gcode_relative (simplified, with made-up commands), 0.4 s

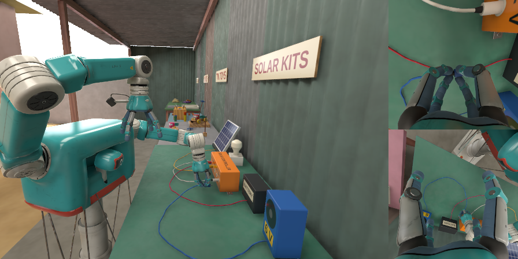R 333 -81 381, 0 0 -100, 0 100 0, 126, tips 0 -73 123, 72 0 123, 0 72 123, -72 0 123. L 489 195 81, 17 4 -98, 50 86 12, 12, tips 0 16 122, 10 0 122, 0 -9 122, -15 0 122. Base. Camera 705 -660 545, -29 93 -22, 95 30 2

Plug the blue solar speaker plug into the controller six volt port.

T2 G91 G1 X-31.7 Y89.8 Z7.5 A0.1 B0.5 C4.2 S0.0
